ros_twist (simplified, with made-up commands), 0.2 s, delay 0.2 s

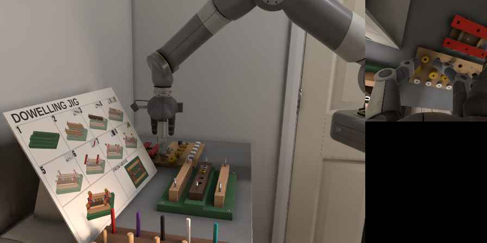R 607 -310 924, -1 -5 -100, -15 -99 5, 29, tips 0 -27 176, 30 125 156, 0 25 178, -30 122 159. Base. Camera 743 673 1243, -20 -95 -23, -98 20 2

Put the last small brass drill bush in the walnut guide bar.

twist: {linear: {x: 0.000, y: 0.001, z: -0.044}, angular: {x: 0.00, y: 0.00, z: 0.00}}
gripper: {position: 0.028}
thumb: {thumb_x: 0.000, thumb_y: 0.000, thumb_z: 0.000}
index: {index_x: 0.000, index_y: 0.000, index_z: 0.000}
middle: {middle_x: 0.000, middle_y: 0.000, middle_z: 0.000}
ring: {ring_x: 0.000, ring_y: 0.000, ring_z: 0.000}
cmd_vel: {linear: {x: 0.000, y: 0.000}, angular: {z: 0.00}}
